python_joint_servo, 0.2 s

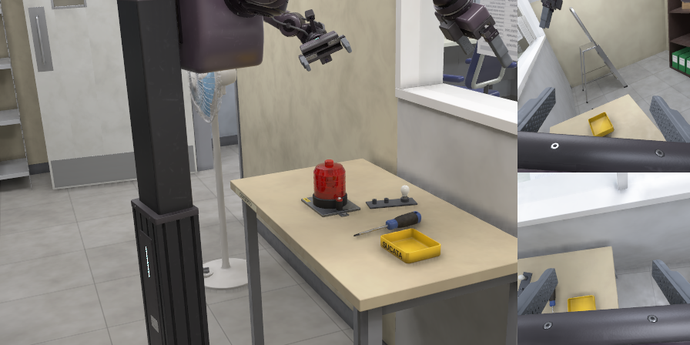R joints 70 124 -65 123 -52 8 -68, 396 -526 1273, 63 -5 -78, -20 -97 -10, 110. L joints 92 51 -120 98 -1 65 -139, 421 36 1210, -41 -90 -17, -82 44 -36, 110. Torso joints 920. Base. Camera -660 -1438 1476, 47 83 -31, 86 -51 -5
right.servo_j([1.228, 2.171, -1.127, 2.140, -0.910, 0.133, -1.189])
right.gripper.move(0.110)
left.servo_j([1.609, 0.885, -2.090, 1.710, -0.024, 1.137, -2.434])
left.gripper.move(0.110)
torso.move(0.920)
base.move(0.000, 0.000, 0.000)

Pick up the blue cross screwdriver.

right.servo_j([1.230, 2.173, -1.124, 2.145, -0.912, 0.131, -1.186])
left.servo_j([1.610, 0.888, -2.091, 1.712, -0.024, 1.139, -2.435])
base.move(0.009, -0.034, -0.010)
